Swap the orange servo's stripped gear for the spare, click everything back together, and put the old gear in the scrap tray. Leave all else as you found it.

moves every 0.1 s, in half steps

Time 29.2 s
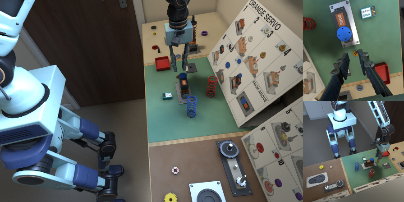C549 R509627405500600499400500493026e446504375

R497542529
R498542523
R498538513
R498528506
R500512503
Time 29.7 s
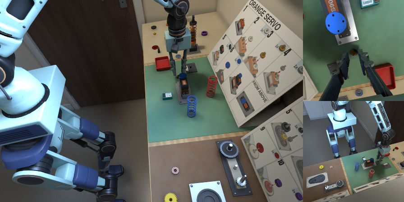C549 R509636409500600499400500493026e449510380

hold
hold
hold
R498518499
R498532499500500500474
R500526500
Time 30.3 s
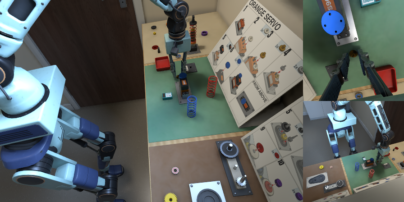C549 R509640409500600499400500493025e450512380

hold
hold
hold
hold
hold
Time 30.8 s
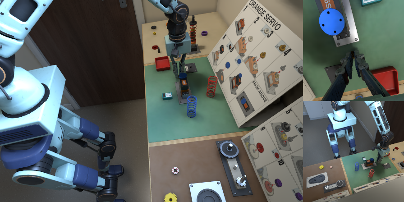C549 R509641409500600500400500493008e450513380

hold
R499488502
R497474505
R488470514502500501500
R480472525
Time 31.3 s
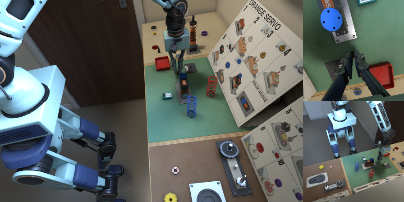C549 R507636411500600500400500493008e448510380

R471474538
R466470549
R458468556500500503500
R455470557
R459476555
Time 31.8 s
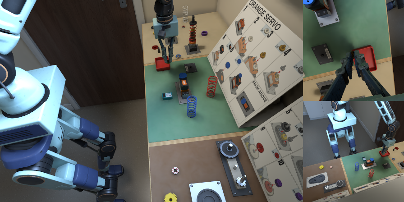C549 R497628425499600501400499493008e441505385

R464482548
R470490540
R477498530
R483508520502500501500
R491516513
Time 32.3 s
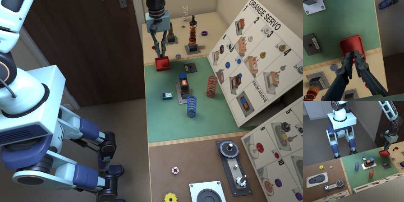C549 R490627433499600501400499493008e437504389

R497514505
hold
hold
hold
R504514498
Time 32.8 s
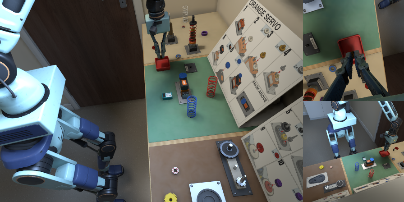C549 R490629434499600501400499493008e438505389

R505528496
R505540496
R502540497e507520515
R501536498e505518513
R500530500500500497510
